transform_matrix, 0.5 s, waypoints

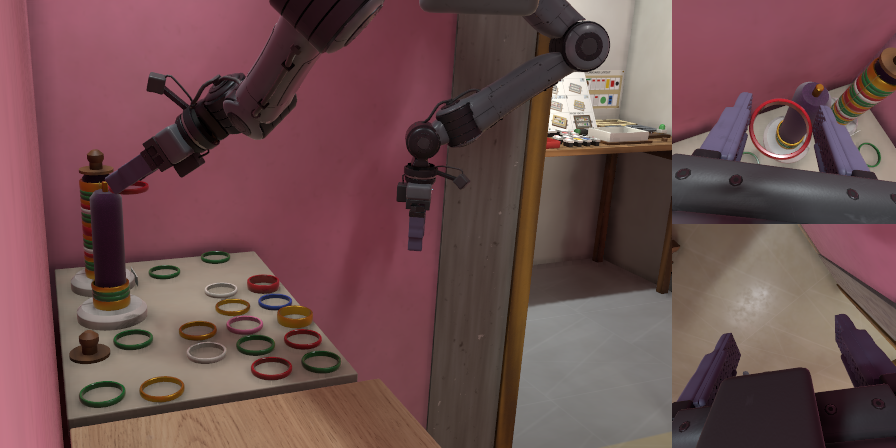R 80 -215 39, 0 0 -100, 0 -100 0, 94. L 502 265 250, 82 0 -57, 0 -100 0, 59. Base. Camera 28 1309 519, 14 -95 -29, -99 -15 3
right matrix: 1.000 0.000 0.000 0.080 0.000 -1.000 0.000 -0.215 0.000 0.000 -1.000 0.039; gripper: 0.094
left matrix: 0.573 -0.002 0.820 0.502 0.000 -1.000 -0.002 0.265 0.820 0.001 -0.573 0.250; gripper: 0.059
base: 0.000 0.000 0.000

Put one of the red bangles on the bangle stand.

left matrix: 0.574 -0.003 0.819 0.557 0.000 -1.000 -0.004 0.226 0.819 0.002 -0.574 0.259; gripper: 0.054
